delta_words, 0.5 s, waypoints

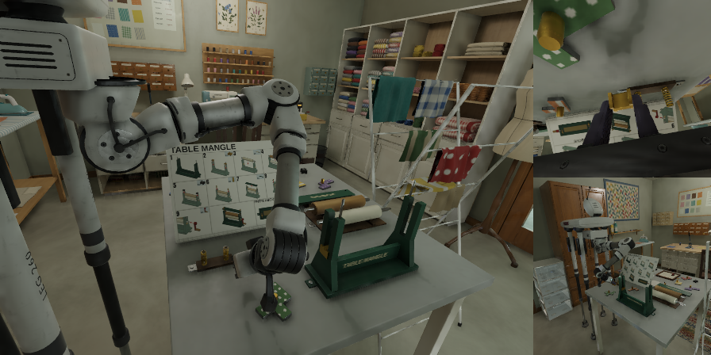R -22 441 491, -30 71 64, -89 3 -45, 29. Base. Camera 500, 2 39 92, 100 -6 0

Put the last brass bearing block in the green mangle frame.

R right 38 up 117 away 9 tipnear 7 ccw 30 tipright 12 close 29 B500500500
